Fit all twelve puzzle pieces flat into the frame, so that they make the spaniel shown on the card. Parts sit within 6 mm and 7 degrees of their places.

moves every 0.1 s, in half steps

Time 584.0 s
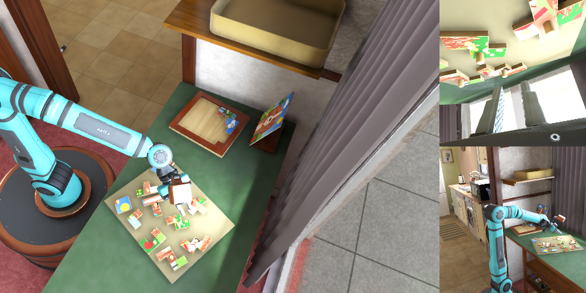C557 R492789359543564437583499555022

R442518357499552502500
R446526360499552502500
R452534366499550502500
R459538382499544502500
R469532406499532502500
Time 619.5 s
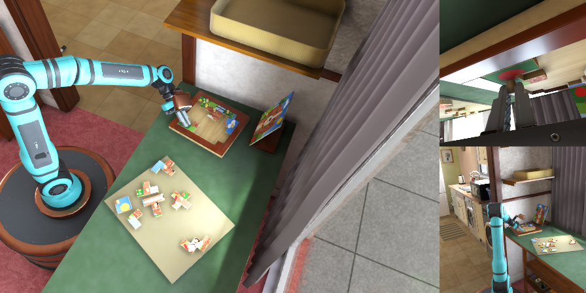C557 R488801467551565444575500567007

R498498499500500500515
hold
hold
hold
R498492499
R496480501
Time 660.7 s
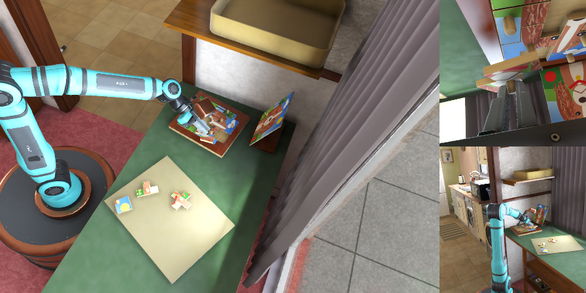C557 R510789454568565465546500589010

R504508633500540500500
R502520621500536500500
R501530594500528500500
R500532561502518501500
R499524532502510501500
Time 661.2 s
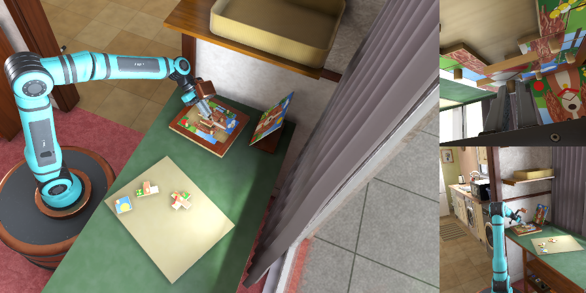C557 R511793476558565451565500576010

hold
hold
hold
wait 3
R497496497
R498496495
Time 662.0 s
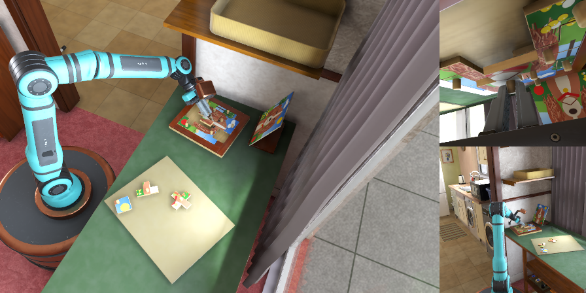C557 R511795478557565450566500575010

hold
hold
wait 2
R499502497
R499506497
R499512497498502499500
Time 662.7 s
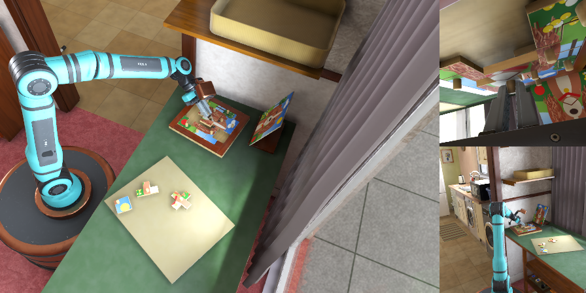C557 R511795478557565450566500575010

R497512497
R497512497
R497512497
R498510499
R498510499
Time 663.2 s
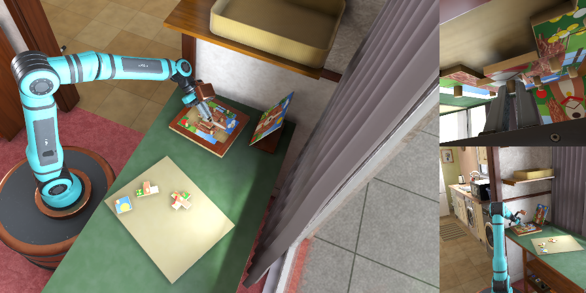C557 R511798477557565449567500574010

R498506499
R498504499
R498502499
R498502499
R499504497
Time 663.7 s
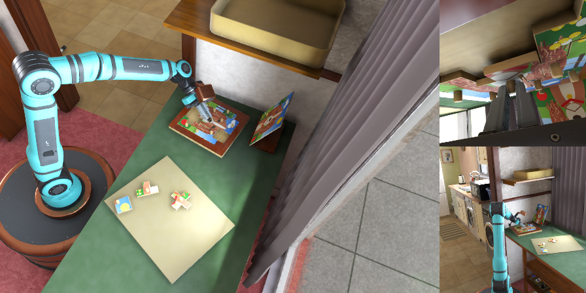C557 R511800477557565449567500574010

R501508498
R501508498
hold
hold
hold
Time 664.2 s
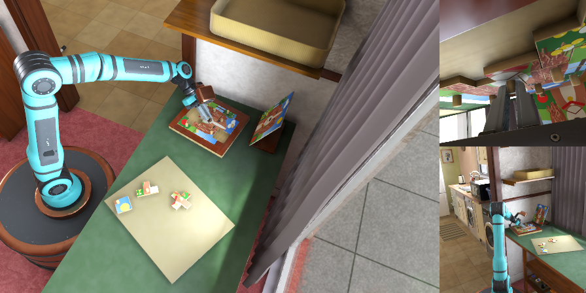C557 R511801477557565449567500574010

R498498499500500500512
hold
hold
hold
R498494499
R496482499
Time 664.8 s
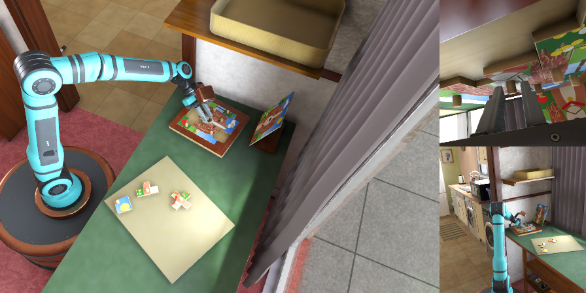C557 R511801477557565449567500574022

R492466499501502498500
R479442486501512498500
R465426468500522500500
R445436434500534500500
R428458403500540500500
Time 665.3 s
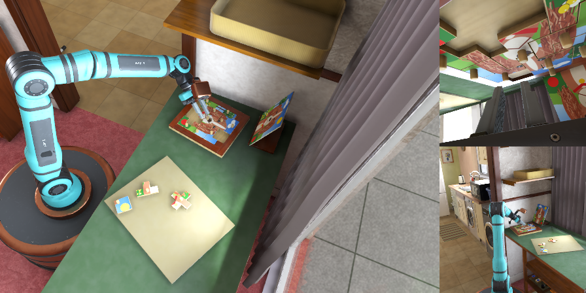C557 R505791472550565443575500566022

R419482382500546500500
R414492370500546500500
R413496368500548500500
R411498367499548502500
R411498367499548502500
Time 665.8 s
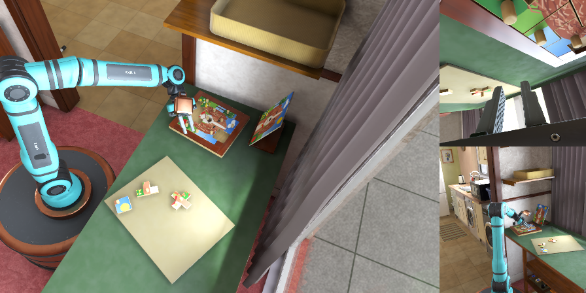C557 R489790447530565430592499539022

R411498367499548502500
R411498367500548500500
R411498367500548500500
R411502367499548502500
R411506367499548502500
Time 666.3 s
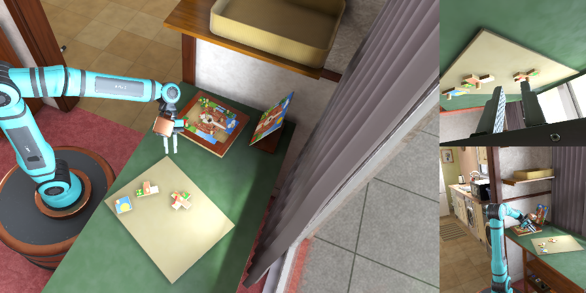C557 R472790421507565425600499508022

R414514370499548502500
R416522371500546500500
R422530377500546500500
R430536386500542500500
R443532408497532501500
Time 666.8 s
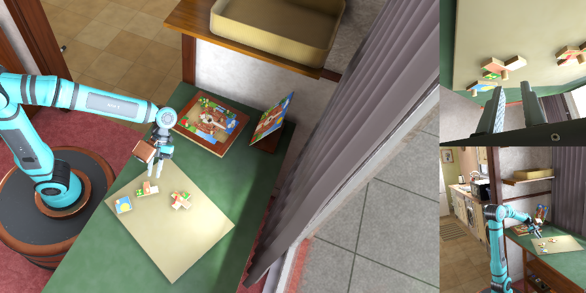C557 R458794399486566426598499480022

R458526432497522501500
R473516461
R488508481500506500500
hold
hold
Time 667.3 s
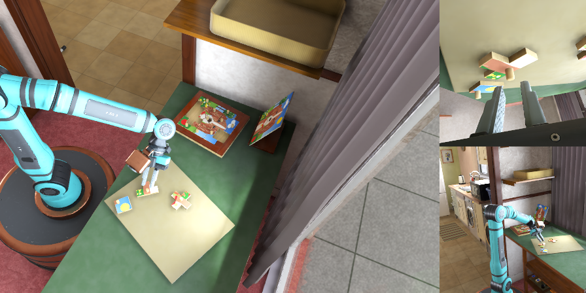C557 R453798391478565427596500471022

R498498499
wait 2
R497502497
R496508494
R495518490
R494526487
R494526487
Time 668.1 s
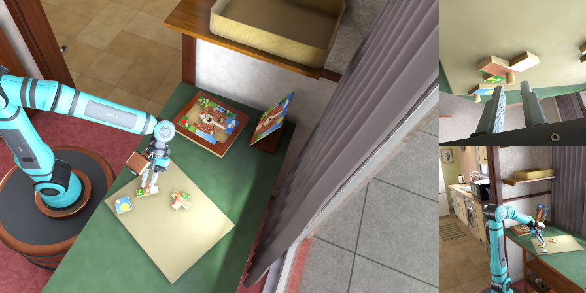C557 R453800390478565428596500471022

R493520489
R494512492
hold
hold
hold
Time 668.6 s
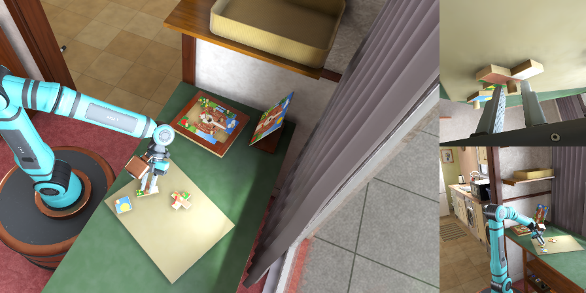C557 R452803388478565428596500471022

hold
R498498499500500500478
hold
hold
hold
R498488499
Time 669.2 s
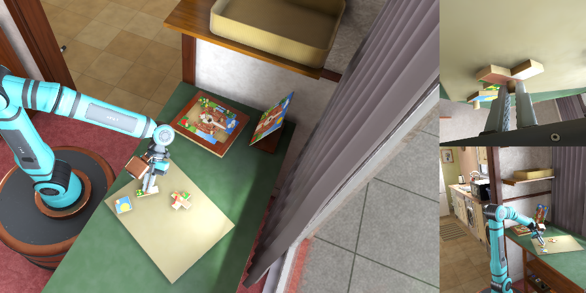C557 R452803388478565428596500471009

R500474500
R499454502500490500500
R501438503500478500500
R502432507500464500500
R507438517500456500500
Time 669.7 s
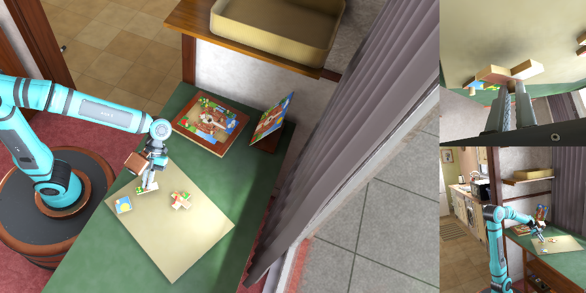C557 R452795388485565426598500480008

R512452527498450499500
R516468538498448499500
R520480545500448500500
R521488550501448498500
R522494552501448498500
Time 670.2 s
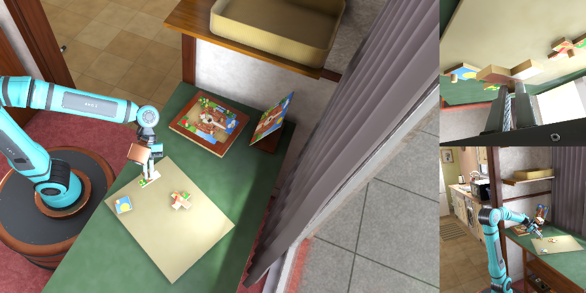C557 R456789395510565425599501514008

R520496552501448498500
R522498552500448500500
R522498552500448500500
R522500552500448500500
R521498554501448498500
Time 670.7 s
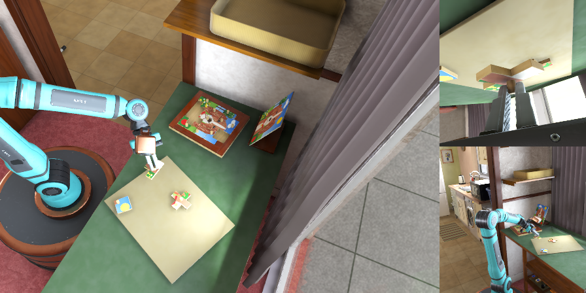C557 R460789405536565433588501547008

R521498554503448499500
R519498553503448499500
R521496554502446501500
R521496554500446500500
R521498554501446498500
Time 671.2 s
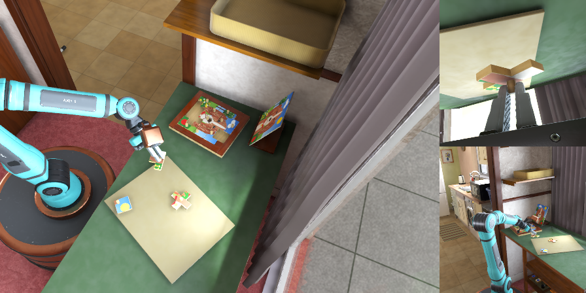C557 R465789416557565450566501575008

R519498553501448498500
R519498553503448499500
R521498554502448501500
R521498554503448499500
R521496554501448498500
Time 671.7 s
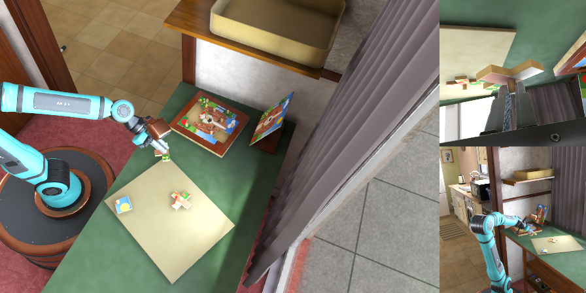C557 R469789427571566473535501594008

R519498553501448498500
R519498553500448500500
R517498553502450501500
R517496548502452501500
R516496546503456499500
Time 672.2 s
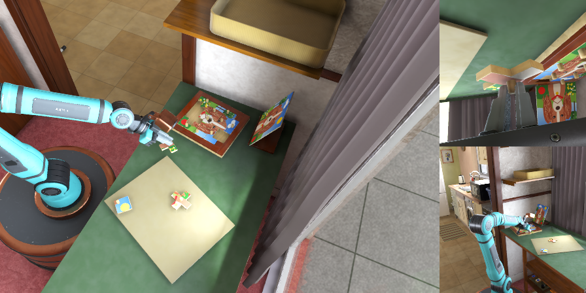C557 R473789437575566499501501600008

R516496544501456498500
R517496542501458498500
R516496544501456498500
R517496548501454498500
R518496551501452498500
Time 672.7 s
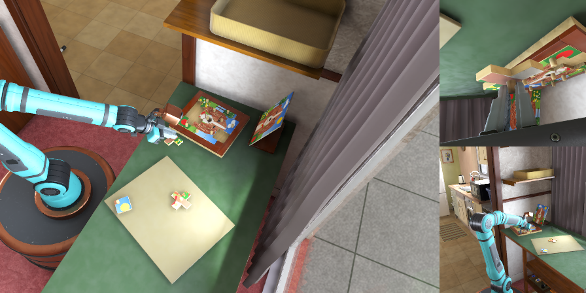C557 R476789445573566519475500597008

R519494555501450498500
R519494555503448499500
R519494555503446499500
R517496555503446499500
R517496555501446498500
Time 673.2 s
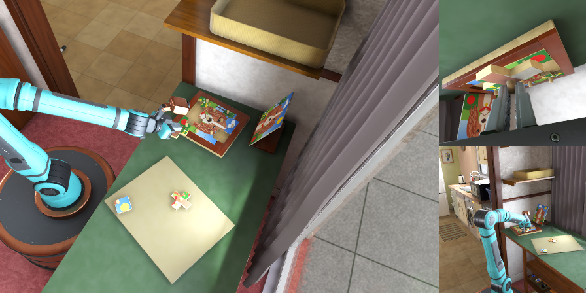C557 R480789455563566542444500583008

R517496555500448500500
R517498553500448500500
R517498553502448501500
R517498553502446501500
R516498552502448501500
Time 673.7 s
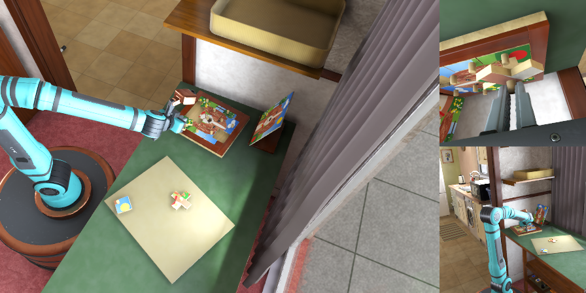C557 R484789467542566563416500555008

R516498552502448501500
R516498552502448501500
R516498552502448501500
R516498552500448500500
R516496552500448500500
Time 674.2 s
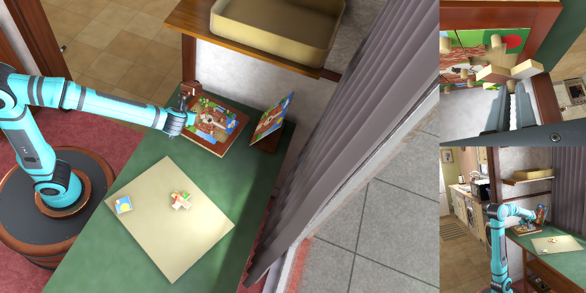C557 R488789477519565573403500526008

R516496552500448500500
R516498550502448501500
R516502550502448501500
R516504550502448501500
R517510548502448501500
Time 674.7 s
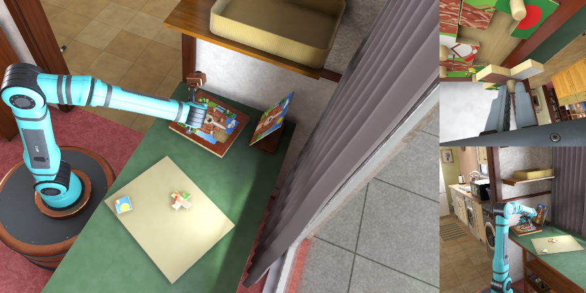C557 R491789488490566575401500487008

R515514548501450503500
R513522543499456502500
R510526533500466500500
R507524524500476500500
hold
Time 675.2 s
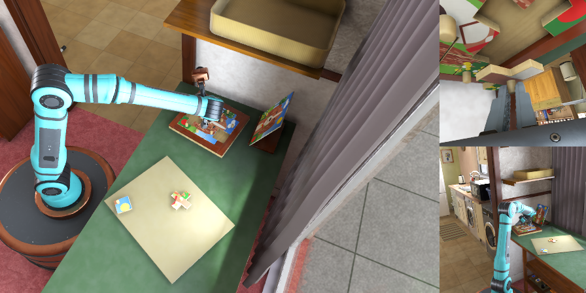C557 R494794496469565569409500460009

R501506504
hold
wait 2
R499502497
R498506499
R498510499
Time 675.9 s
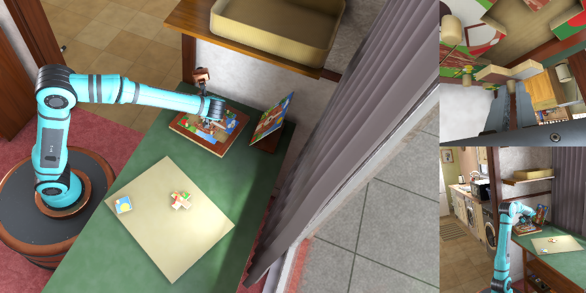C557 R495795497467565568410499457009

R498512499
R499512497
R499512497
R499512497
R498510499
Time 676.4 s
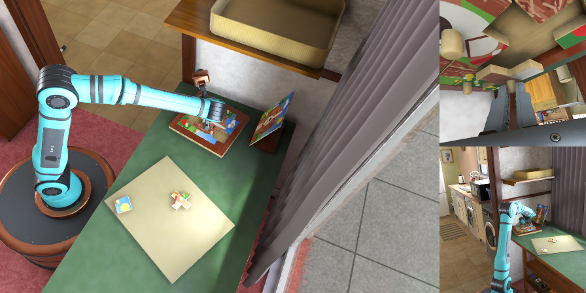C557 R495798497467565568410499457009

hold
R496504499
R496502499
R499504497
R498506499
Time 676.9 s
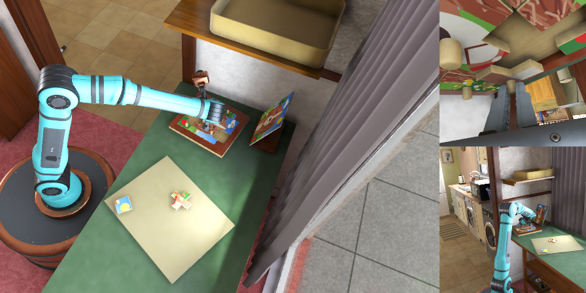C557 R495800497467565568410499457009

R500508500
R500506500
hold
hold
hold
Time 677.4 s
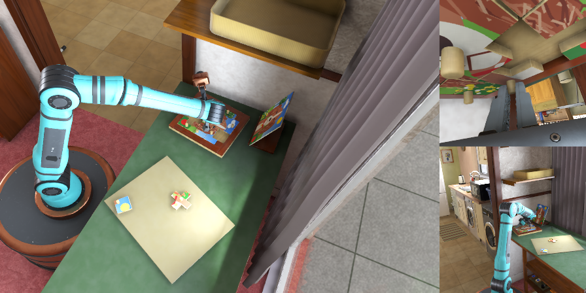C557 R495801497467565568410500457009

R498498499500502500512
hold
hold
hold
R499494497
R499480496
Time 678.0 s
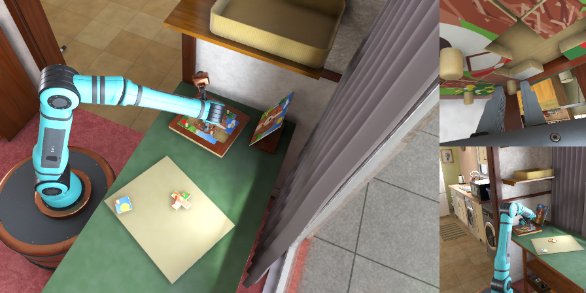C557 R495801497468565569409499458021

R498460489500506500500
R492436474501516498500
R479426452501526498500
R459440424501536498500
R443462403500544500500
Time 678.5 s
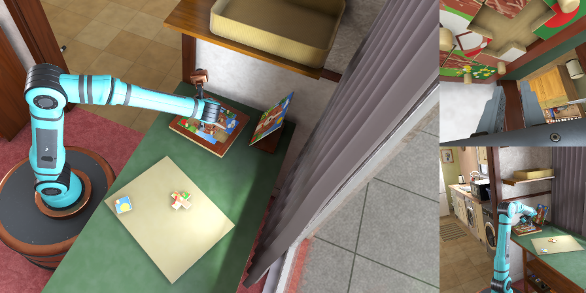C557 R493791491476565572405500469021

R431484389500548500500
R427494383500550500500
R423498382500550500500
R423498382500550500500
R423498382498550499500
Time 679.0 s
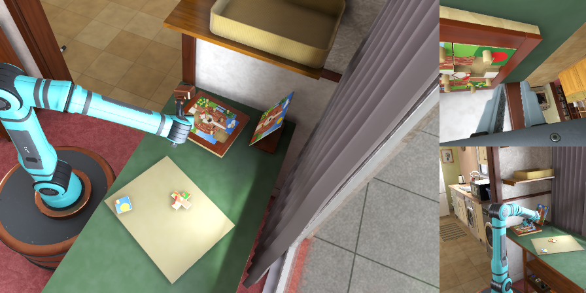C557 R479789468501565576400500502021

R423498382498550499500
R423498382498550499500
R423500382498550499500
R423500382498550499500
R423500382498550499500
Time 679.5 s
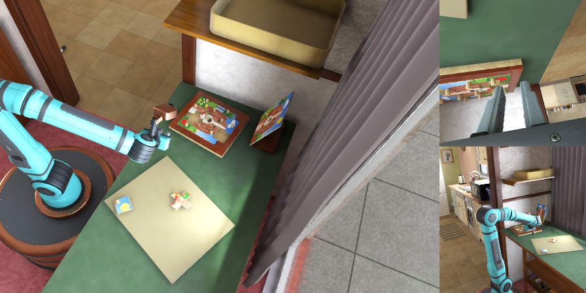C557 R464789445527565571407500536021

R423498382498550499500
R423498382497552501500
R423500382497552501500
R423500382497552501500
R424500380497550501500
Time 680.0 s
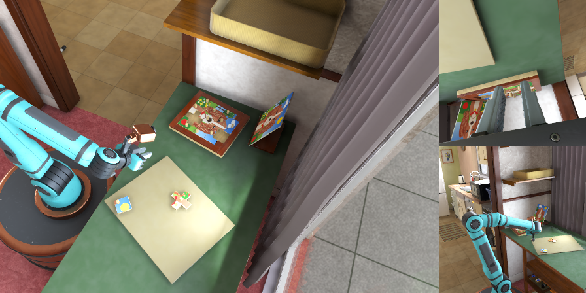C557 R449789421550565558424500565021

R424498380497550501500
R424500380497550501500
R424502378498550499500
R427510377498550499500
R433520377497550501500
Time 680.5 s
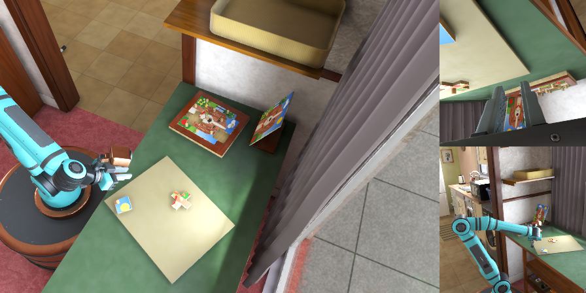C557 R434790398566564538450500587021

R443530380497548501500
R454538390497544501500
R467536412497534501500
R478530437499524502500
R490518463
